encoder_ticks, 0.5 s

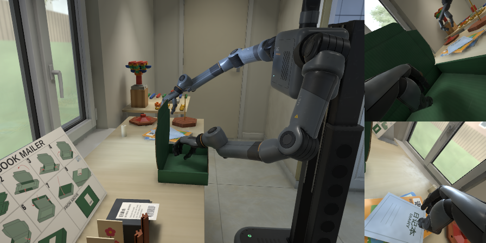R joints 47 73 -82 54 -26 32 108, 627 -476 846, 3 2 -100, 92 38 3, 20, tips 17 29 123, 25 65 124, 6 65 125, -14 65 120. L joints 14 25 -61 86 -37 -25 72, 517 -43 758, 36 -21 -91, -77 48 -42, 21, tips 17 -28 124, 25 -65 125, 6 -65 124, -14 -65 121. Torso joints 688. Base. Camera 467 1025 1242, 5 -96 -29, -100 -6 1
2581,2874,1115,2659,1755,2411,3276,20,17,29,123,25,65,124,6,65,125,-14,65,120,2207,2334,1358,3028,1627,1762,2865,21,17,-28,124,25,-65,125,6,-65,124,-14,-65,121,688,0,0,2048

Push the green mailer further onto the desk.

2578,2870,1120,2648,1762,2409,3276,20,17,29,124,25,64,124,6,65,125,-14,65,120,2230,2213,1408,2858,1553,1758,2926,21,17,-28,124,25,-65,125,6,-65,124,-14,-65,120,688,0,0,2048
